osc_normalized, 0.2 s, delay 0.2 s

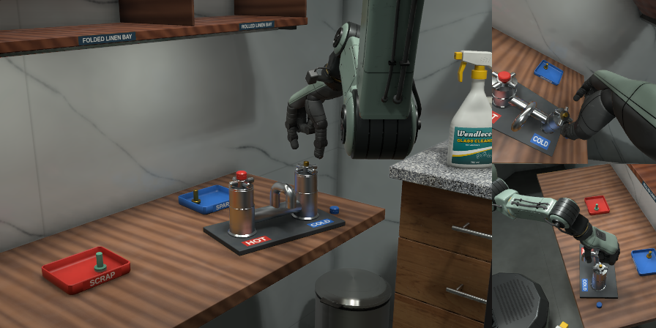R 394 -447 177, 0 0 -100, 88 -48 0, 43, tips 20 14 149, 20 99 150, 8 52 89, -13 48 80. Camera -122 720 517, 48 -83 -29, -87 -49 -1

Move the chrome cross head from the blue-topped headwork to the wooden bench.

[0.000, 0.000, -0.070, 0.000, 0.000, 0.041, 0.26, 0.000, 0.000, 0.000, 0.000, 0.000, 0.000, 0.000, 0.000, 0.000, 0.000, 0.000, 0.000]
